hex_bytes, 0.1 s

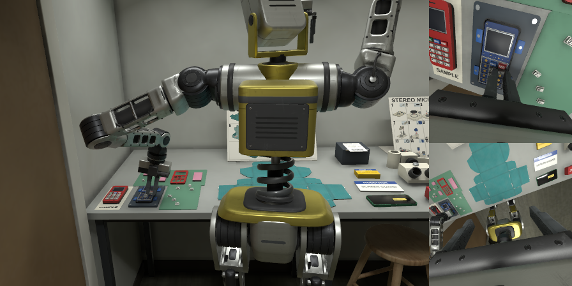R 257 34 1181, 0 100 0, 99 0 -17, 110. L -251 557 1154, -22 98 -4, 98 22 -5, 12. Base. Camera 589, -1 31 95, 100 3 0

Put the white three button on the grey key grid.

800800800800800800000800800800800800800EA3800800800
